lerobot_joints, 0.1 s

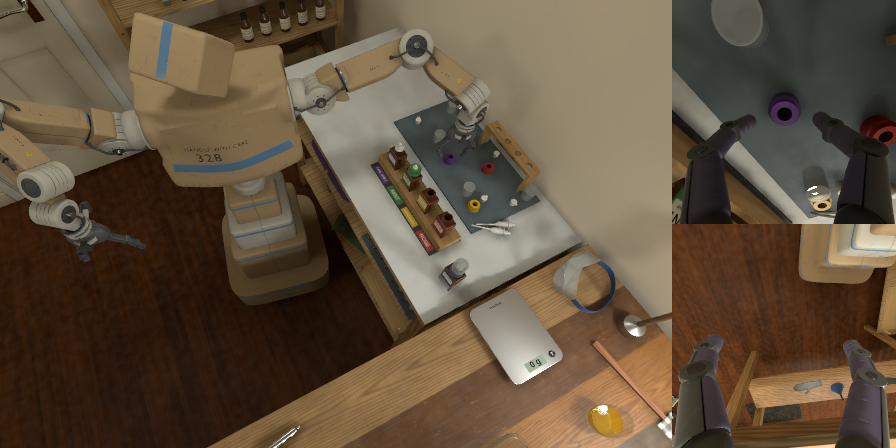R joints -13 140 23 126 -58 37 64, 301 -362 185, 0 0 -100, 0 100 0, 126, tips 0 -74 146, 0 74 147. L joints 17 111 -50 73 -64 28 -38, 150 721 50, 0 0 -100, 28 96 0, 60, tips 0 39 146, 0 -38 146. Torso joints 475. Base. Camera 823 144 1145, -42 10 -90, 25 97 -1
{"right_j1.pos": -13.4, "right_j2.pos": 139.9, "right_j3.pos": 23.4, "right_j4.pos": 125.8, "right_j5.pos": -57.7, "right_j6.pos": 37.3, "right_j7.pos": 64.5, "right_grip.pos": 100, "right_thumb_x.pos": 0.0, "right_thumb_y.pos": -74.4, "right_thumb_z.pos": 146.1, "right_index_x.pos": 0.0, "right_index_y.pos": 73.6, "right_index_z.pos": 146.7, "left_j1.pos": 17.5, "left_j2.pos": 110.6, "left_j3.pos": -49.9, "left_j4.pos": 72.9, "left_j5.pos": -63.6, "left_j6.pos": 28.5, "left_j7.pos": -38.2, "left_grip.pos": 48, "left_thumb_x.pos": 0.0, "left_thumb_y.pos": 39.1, "left_thumb_z.pos": 145.8, "left_index_x.pos": 0.0, "left_index_y.pos": -38.0, "left_index_z.pos": 146.2, "t1.pos": 475.2, "forward.pos": 0.0, "left.pos": 0.0, "turn_left.pos": 0.0}

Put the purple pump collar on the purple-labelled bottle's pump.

{"right_j1.pos": -13.4, "right_j2.pos": 139.9, "right_j3.pos": 23.5, "right_j4.pos": 125.8, "right_j5.pos": -57.7, "right_j6.pos": 37.3, "right_j7.pos": 64.6, "right_grip.pos": 100, "right_thumb_x.pos": 0.0, "right_thumb_y.pos": -74.4, "right_thumb_z.pos": 146.1, "right_index_x.pos": 0.0, "right_index_y.pos": 73.6, "right_index_z.pos": 146.8, "left_j1.pos": 17.7, "left_j2.pos": 110.7, "left_j3.pos": -50.2, "left_j4.pos": 73.1, "left_j5.pos": -63.4, "left_j6.pos": 28.4, "left_j7.pos": -38.2, "left_grip.pos": 48, "left_thumb_x.pos": 0.0, "left_thumb_y.pos": 39.0, "left_thumb_z.pos": 145.9, "left_index_x.pos": 0.0, "left_index_y.pos": -38.2, "left_index_z.pos": 146.2, "t1.pos": 475.2, "forward.pos": 0.0, "left.pos": 0.0, "turn_left.pos": 0.0}
